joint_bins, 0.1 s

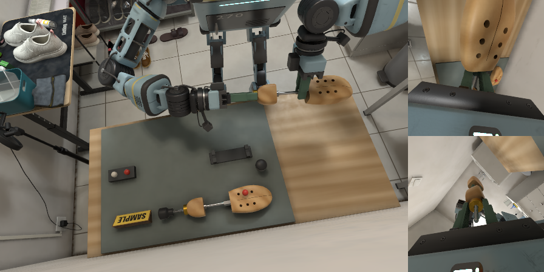R joints 80 43 -52 117 -54 36 -113, 455 -15 184, 0 100 -2, -55 -2 -83, 30. L joints 146 37 -94 128 -94 87 1, 455 120 181, 42 0 -91, 91 0 42, 15. Torso joints 333. Base. Camera 793 -101 787, -35 -8 -93, 4 99 -10

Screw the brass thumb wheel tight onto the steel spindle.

137 132 115 129 142 120 160 0 128 128 128 128 128 128 128 0 128 128 128 128
